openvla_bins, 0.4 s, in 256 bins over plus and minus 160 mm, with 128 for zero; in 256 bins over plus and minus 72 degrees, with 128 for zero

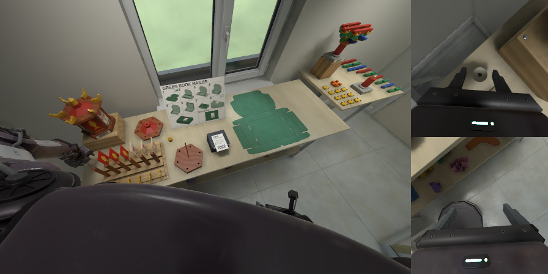R 294 314 608, 7 21 98, 97 19 -11, 110. L -704 132 815, -35 30 89, 50 -74 45, 60. Base. Camera 821, 0 -52 -85

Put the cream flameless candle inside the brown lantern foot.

128 128 128 128 128 128 255 128 130 130 128 128 128 47 128 128 128
